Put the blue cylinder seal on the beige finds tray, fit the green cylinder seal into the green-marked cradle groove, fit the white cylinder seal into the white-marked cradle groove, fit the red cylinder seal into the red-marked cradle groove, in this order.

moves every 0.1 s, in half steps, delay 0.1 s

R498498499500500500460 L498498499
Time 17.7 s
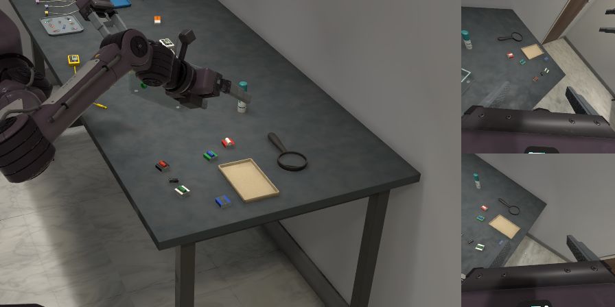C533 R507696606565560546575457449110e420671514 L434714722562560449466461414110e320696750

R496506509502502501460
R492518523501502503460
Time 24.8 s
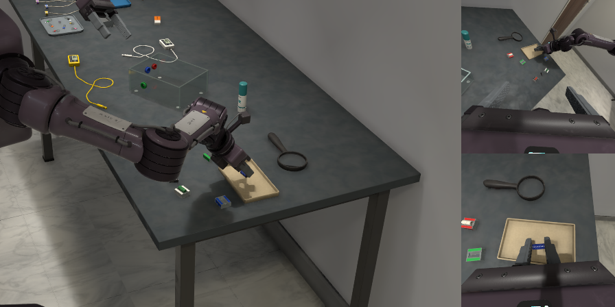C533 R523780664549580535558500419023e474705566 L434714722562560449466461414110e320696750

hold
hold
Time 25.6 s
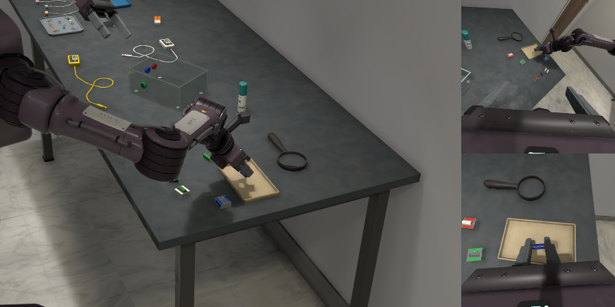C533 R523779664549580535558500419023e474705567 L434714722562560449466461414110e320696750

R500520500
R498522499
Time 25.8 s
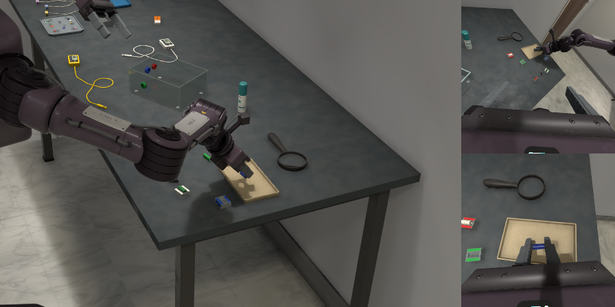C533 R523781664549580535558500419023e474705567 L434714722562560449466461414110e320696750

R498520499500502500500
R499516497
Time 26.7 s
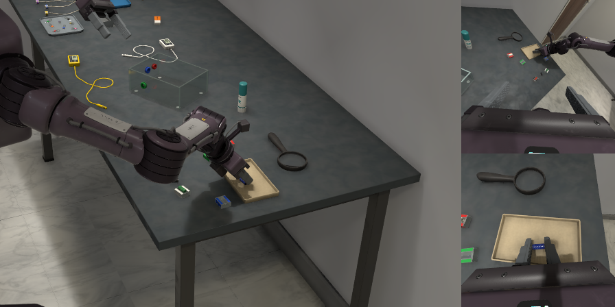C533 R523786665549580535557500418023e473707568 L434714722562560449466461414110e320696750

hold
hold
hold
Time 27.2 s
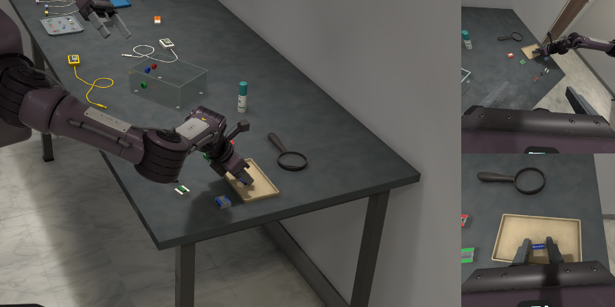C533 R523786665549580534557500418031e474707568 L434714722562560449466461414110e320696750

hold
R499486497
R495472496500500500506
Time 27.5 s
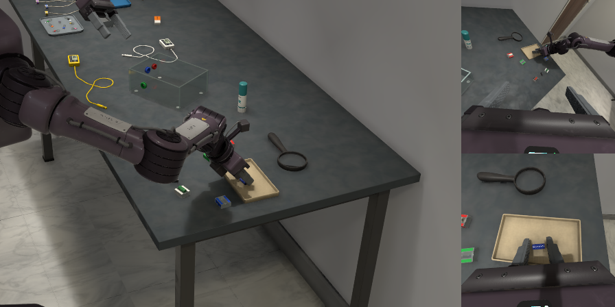C533 R523785665549580534557500418031e474707568 L434714722562560449466461414110e320696750

R482458492500498500500
R463454485499496502500
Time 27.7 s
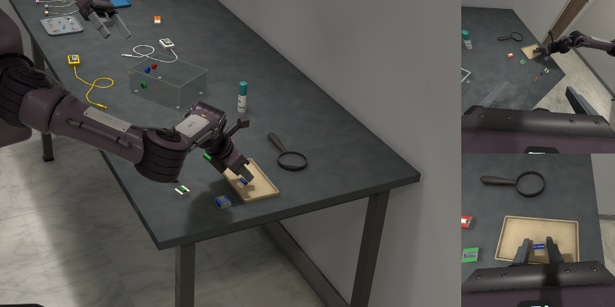C533 R522782664549580535558500418031e474706567 L434714722562560449466461414110e320696750

R440458477498494504500
R423468471498494504500e493480468
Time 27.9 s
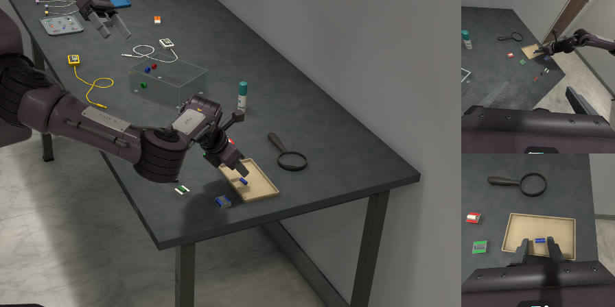C533 R517777662548580535559500419037e473704564 L434714722562560449466461414110e320696750

R414480467496494503500
R410488465496494503500
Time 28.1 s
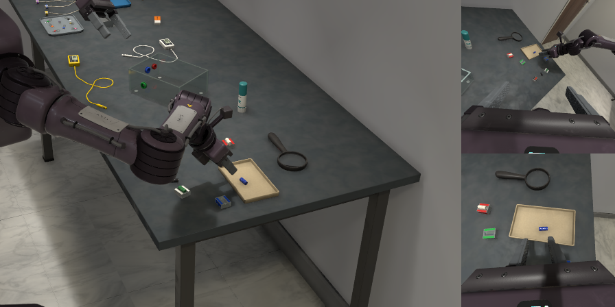C533 R508773659546581536561500421037e472702560 L434714722562560449466461414110e319696750

R410496465498494504500
R410502465498494504500
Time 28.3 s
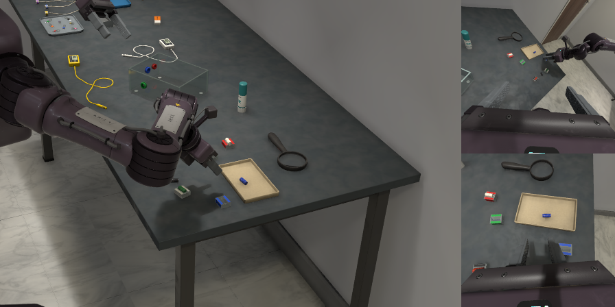C533 R498772655545582536563500422037e471701556 L434714722562560449466461414110e319695749

R415510469496494503500
R424518473496496503500
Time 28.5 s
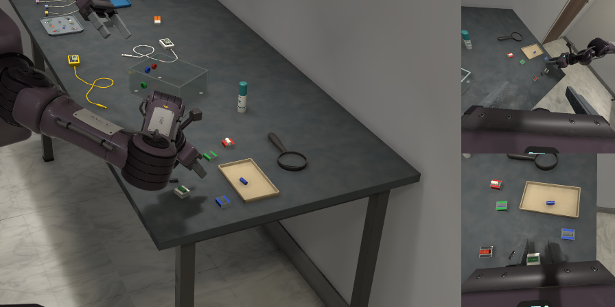C533 R489773652543583536565500424037e469700552 L434714722562560449466461414110e320696750

R450526483
R479528493499498502500
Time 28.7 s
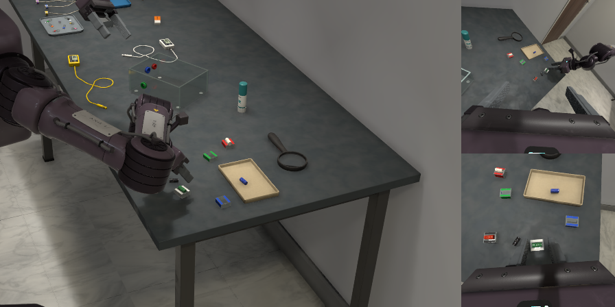C533 R481775649542583536566500424037e468701551 L434714722562560449466461414110e320696750

R493516497
R496504498
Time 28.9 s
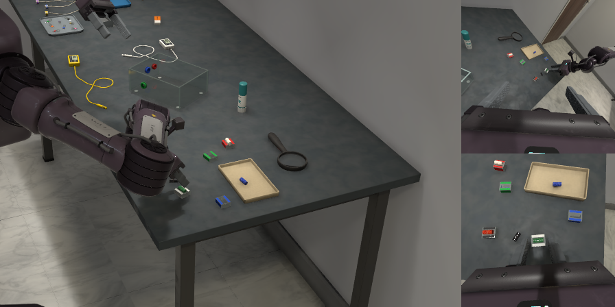C533 R480778649541584536566500425037e468702550 L434714722562560449466461414110e320696750

hold
hold
R506514505
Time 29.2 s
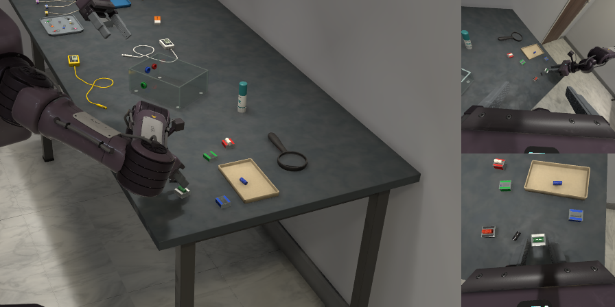C533 R480778649541584536566500425037e468702550 L434714722562560449466461414110e320696750

R515528511
R515528511
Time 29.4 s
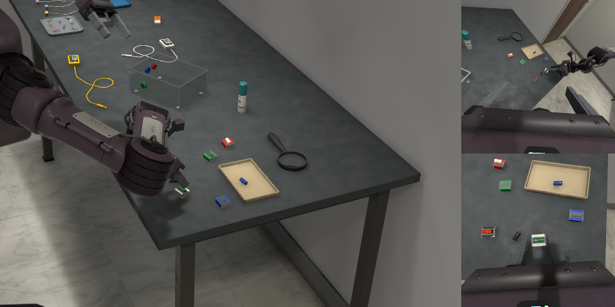C533 R480780649541584536566500425037e468703551 L434714722562560449466461414110e320696750

R509520509
R503510504
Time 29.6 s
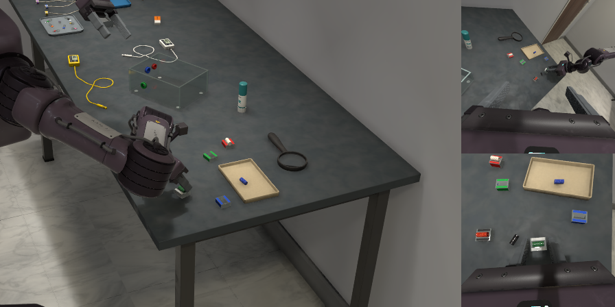C533 R482783651541584536566500425037e468704552 L434714722562560449466461414110e320696750

hold
hold
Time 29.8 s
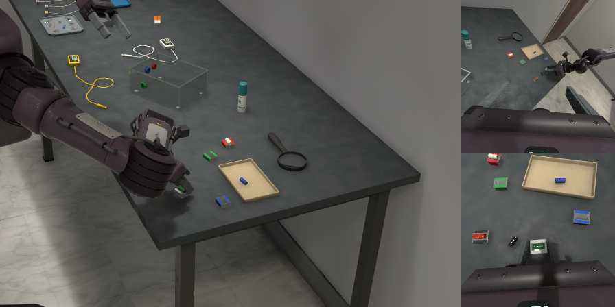C533 R483785651541584536566500425037e468705553 L434714722562560449466461414110e320696750

R499498497501500498482
hold
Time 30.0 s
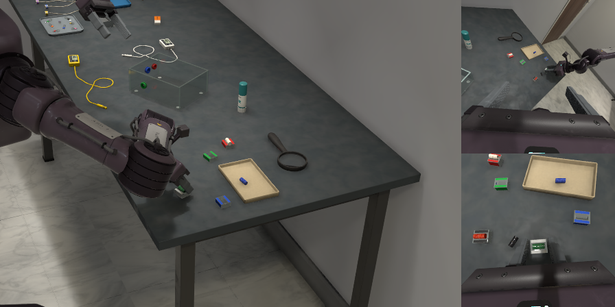C533 R483785651541584536566500425037e468705553 L434714722562560449466461414110e320696750

hold
hold
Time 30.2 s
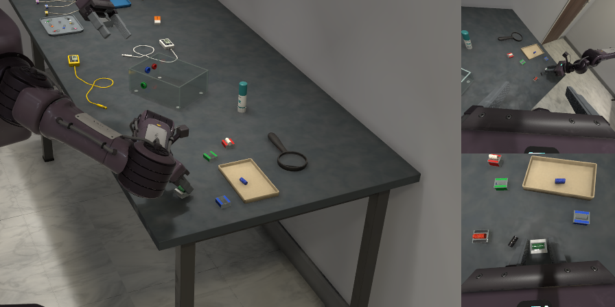C533 R483785651542583536566500425032e468705552 L434714722562560449466461414110e320696750

hold
hold
R500498500502500501495
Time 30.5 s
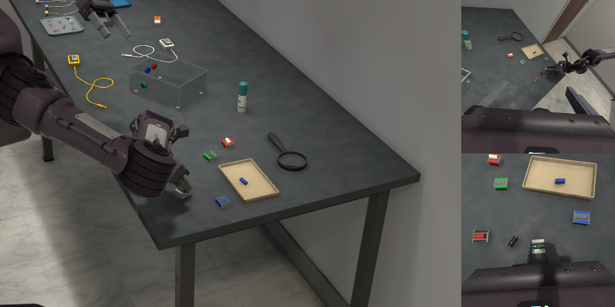C533 R483785651542583536566500425023e468705552 L434714722562560449466461414110e320696750

hold
hold
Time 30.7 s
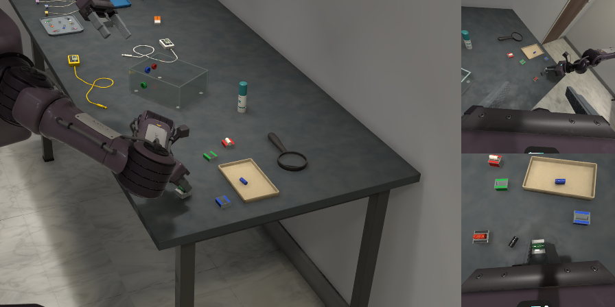C533 R483784652541583537566500425023e468705552 L434714722562560449466461414110e320696750

hold
R498486499
R500472504e507490512
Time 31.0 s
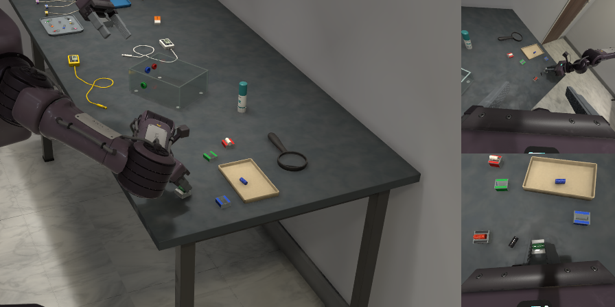C533 R483784652541583537566500425023e468705552 L434714722562560449466461414110e320696750

R507458523501502498500e516492532
R514454546502504496500e523500555
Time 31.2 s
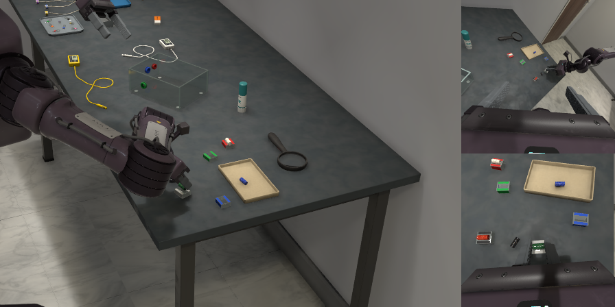C533 R483782652541583537566501425023e469704552 L434714722562560449466461414110e320696750

R521462569502506496500
R526474587502506496500
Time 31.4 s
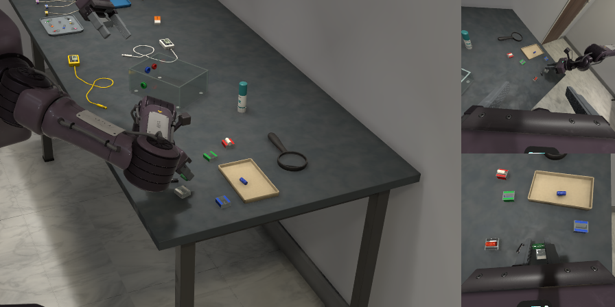C533 R485777657543582537565500424023e471703557 L434714722562560449466461414110e320696750

R527484594502506496500
R527492594504506495500
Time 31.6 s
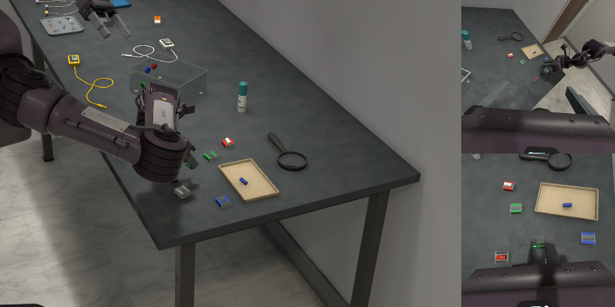C533 R488774666544582537563500423023e474705567 L434714722562560449466461414110e320696750

R527502590504504495500
R526508581504504495500
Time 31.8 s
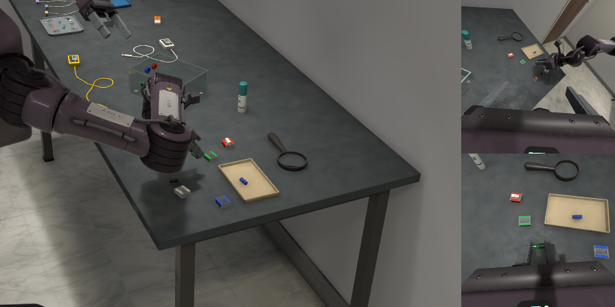C533 R491773677546581536561500421023e475707578 L434714722562560449466461414110e320696750

R520516556
R515520529
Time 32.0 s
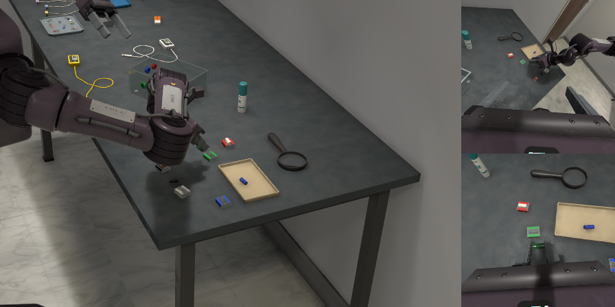C533 R494774687548580536560500420023e475708587 L434714722562560449466461414110e320696750

R507514510
hold
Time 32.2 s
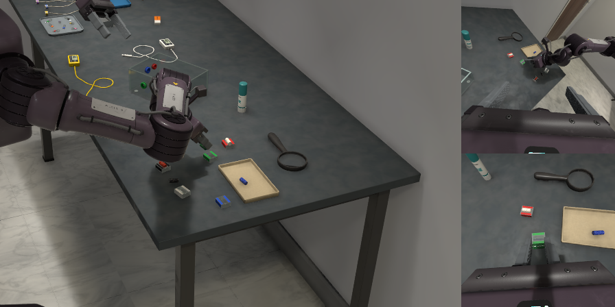C533 R496777691549579536560500420023e475709590 L434714723562560449466461414110e320696750

R500498496501500498500
hold
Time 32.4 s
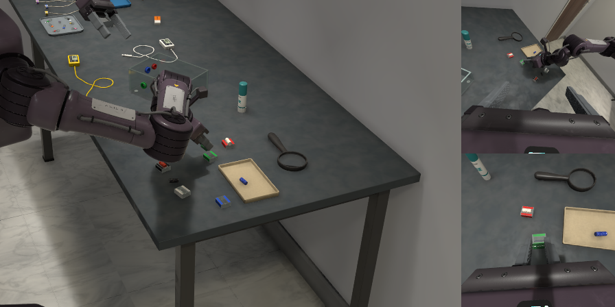C533 R496777691549579537560500420023e475709590 L434714722562560449466461414110e320696750

hold
R510510507
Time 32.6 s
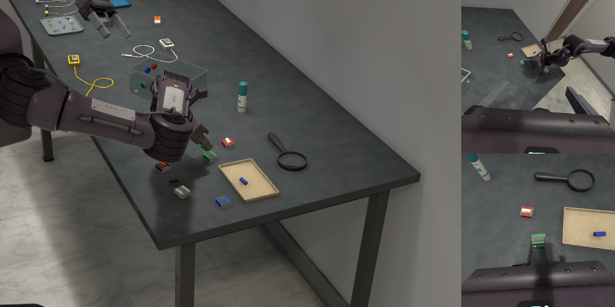C533 R496777691549579537560500420023e475709590 L434714722562560449466461414110e319696750

R522522515
R521528512
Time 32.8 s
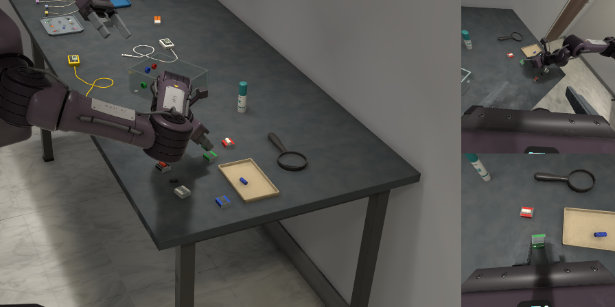C533 R497778692549579537560500420023e475709591 L434714722562560449466461414110e320696750

R513524506
R504518502500500500500
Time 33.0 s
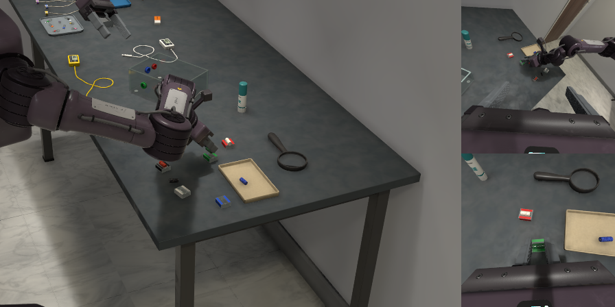C533 R500781694549579537560500420023e474710592 L434714722562560449466461414110e320696750

R499510497
hold
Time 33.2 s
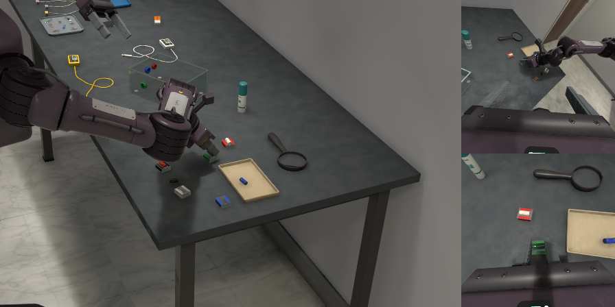C533 R500784694549579537560500420023e474711593 L434714722562560449466461414110e320696750

R499500497
hold
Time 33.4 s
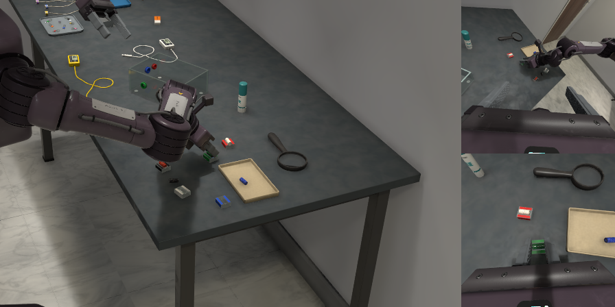C533 R500784694549579536560500420023e474711593 L434714722562560449466461414110e320696750

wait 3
R502498496
hold
hold
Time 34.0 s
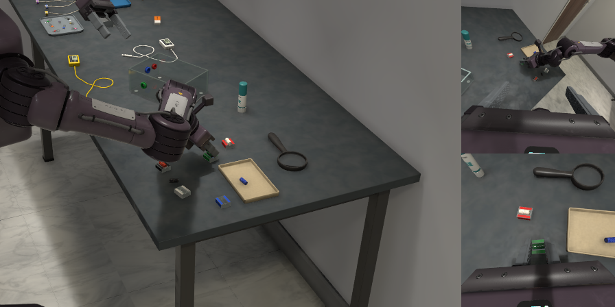C533 R500784694549579536560500420023e474711593 L434714722562560449466461414110e320696750

hold
R499498497500500500510
R499498497500500500508
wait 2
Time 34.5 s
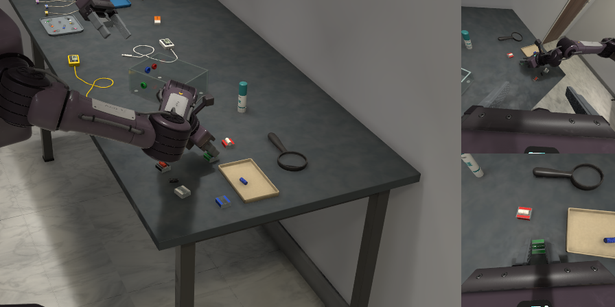C533 R500784694549579536560500420023e474711593 L434714722562560449466461414110e320696750

hold
hold
